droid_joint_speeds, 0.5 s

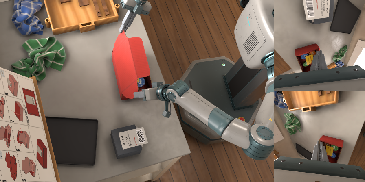R joints 102 45 -94 108 -96 60 -21, 688 -147 163, 44 35 -83, -90 13 -42, 2. L joints 121 45 -122 109 -85 43 -25, 685 182 163, 44 -35 -82, 90 13 42, 2. Torso joints 582. Base. Camera 963 720 1616, -18 -35 -92, -97 20 11

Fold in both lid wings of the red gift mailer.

[0.06, -0.20, -0.01, 0.12, -0.26, 0.32, 1.79, 1.00, 0.09, -0.22, -0.03, 0.13, -0.35, 0.24, 1.95, 1.00, 0.000, 0.000, 0.000, 0.000]
